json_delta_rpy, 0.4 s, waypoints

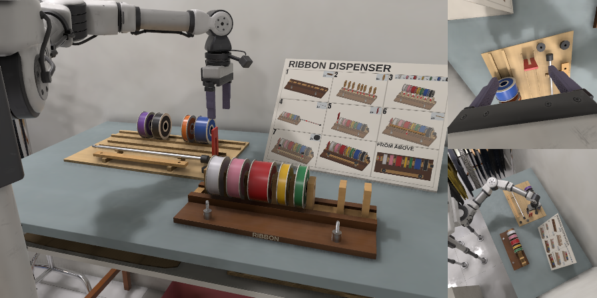R 824 -11 141, 0 0 -100, -99 -14 0, 104. Base. Camera -62 -500 383, 83 45 -33, 47 -88 -2

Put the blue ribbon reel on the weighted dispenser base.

{"arm": {"position": {"x": 62.4, "y": 83.6, "z": -13.4}, "rotation": {"roll": 0.4, "pitch": -0.5, "yaw": 0.0}}, "base": {"forward": -0.2, "left": 0.0, "turn_left": 0.0}}
